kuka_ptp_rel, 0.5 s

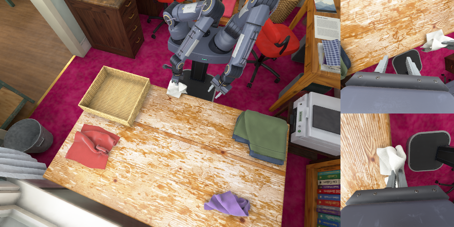R joints -64 78 -60 115 72 44 53, 380 -74 840, -1 0 -100, -100 -2 1, 8. L joints -13 33 -22 112 12 32 -40, 442 184 932, 9 -25 -97, -43 -88 19, 50. Torso joints 565. Base. Camera 1032 140 1837, -38 -17 -91, -33 94 -4

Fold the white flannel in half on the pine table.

R: PTP_REL {A1 3.36, A2 2.59, A3 1.99, A4 -3.61, A5 1.22, A6 -1.17, A7 -0.32}
R: GRIP(5.4)
